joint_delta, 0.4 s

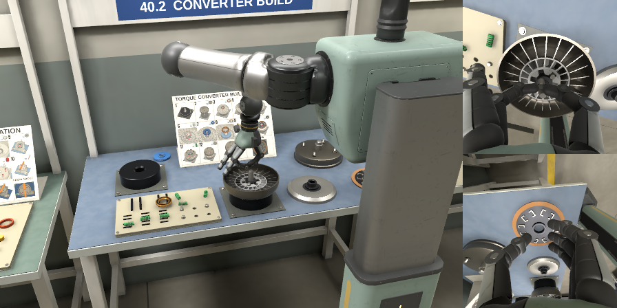R joints 100 70 -122 119 -64 -1 -44, 401 -330 122, -3 14 -99, -100 -1 3, 27, tips 0 -23 145, 23 22 146, 0 21 146, -23 22 146. L joints 95 46 -118 118 -72 -9 -98, 422 251 111, -2 9 -100, 20 -98 -9, 5, tips 0 14 129, 23 -91 139, 0 -9 131, -23 -90 139. Torso joints 847. Base. Camera -803 555 827, 87 -18 -47, -21 -98 -2

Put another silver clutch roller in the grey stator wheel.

R500500500500500500499501t500500500i500500500m500499499r500500500 L490500497494511489485495t500486491i500505502m500519487r500501500 B500500500
